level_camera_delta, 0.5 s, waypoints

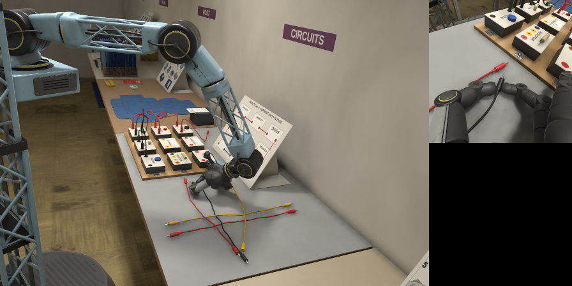R -17 703 1225, -65 61 46, 48 -15 87, 8, tips 0 -20 156, 30 120 161, 0 12 160, -30 123 159. Base. Camera 712, 3 39 92, 100 -8 0

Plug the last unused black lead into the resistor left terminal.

R499504501500499501527t500485503i500504497m500511500r500502498 B500500500
